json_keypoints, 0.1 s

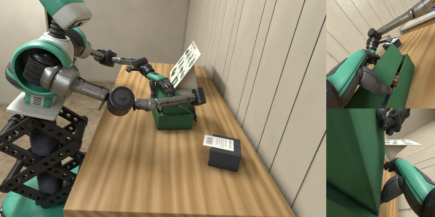R 699 -33 51, 30 32 -90, -13 95 29, 96, tips 16 -13 123, 21 104 125, 4 107 125, -12 107 122, -28 105 102. L 541 -17 115, 26 -43 -87, -58 65 -49, 92, tips 17 3 125, 21 -104 125, 4 -104 125, -13 -104 122, -28 -102 104. Base. Camera 357 -1090 589, 16 88 -44, 99 -14 9
{"right": {"points": [663.3, -71.9, 159.0, 706.7, -88.3, 34.0, 691.1, 21.5, 68.0], "thumb": [15.9, -13.1, 122.6], "index": [20.6, 103.6, 124.9], "middle": [3.9, 106.7, 125.4], "ring": [-12.4, 106.6, 122.0], "little": [-28.4, 104.8, 102.0]}, "left": {"points": [509.7, 34.1, 219.2, 508.2, 19.3, 87.6, 573.0, -53.3, 142.5], "thumb": [17.1, 2.6, 124.9], "index": [20.7, -104.5, 124.6], "middle": [4.2, -103.8, 125.4], "ring": [-12.7, -104.4, 121.9], "little": [-27.9, -101.8, 103.7]}, "base": [0.0, 0.0, 0.000]}

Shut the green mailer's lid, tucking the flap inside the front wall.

{"right": {"points": [663.7, -71.9, 157.8, 707.1, -88.1, 32.9, 691.5, 21.6, 67.0], "thumb": [16.4, -13.2, 122.6], "index": [21.6, 107.6, 123.9], "ring": [-12.4, 105.8, 122.0], "little": [-28.1, 104.2, 102.4]}, "left": {"points": [513.6, 33.3, 218.1, 508.4, 24.8, 85.7, 571.9, -53.9, 136.8], "thumb": [11.2, 4.9, 123.7], "index": [20.9, -103.6, 124.5], "little": [-28.0, -103.6, 103.0]}, "base": [0.1, 0.0, 0.000]}
